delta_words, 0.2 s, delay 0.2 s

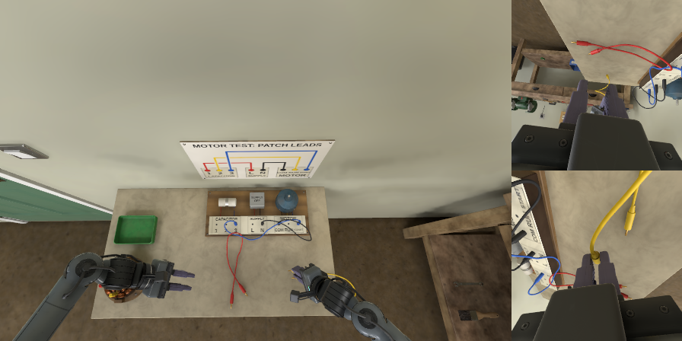R 144 889 -30, -35 90 28, 31 39 -87, 11. L -214 821 -54, 70 70 -13, 20 -1 98, 26. Base. Head 0 69. Camera 1807, 0 93 36, 100 0 0

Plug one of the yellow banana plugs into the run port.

R left 8 up 26 away 67 tipaway 15 ccw 21 tipright 21 close 10 L right 0 B500500500 E500500
